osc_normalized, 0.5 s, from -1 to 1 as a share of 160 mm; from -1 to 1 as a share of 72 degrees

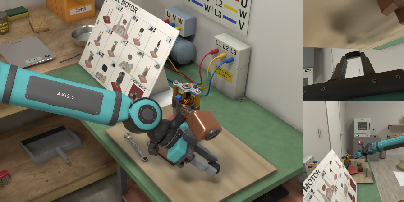R 662 -233 65, 67 -45 -59, 55 83 -1, 35. Camera 175 -961 853, 33 76 -56, 92 -40 0

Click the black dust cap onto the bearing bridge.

[0.083, 0.530, 0.515, 0.001, -0.004, 0.195, 0.51]
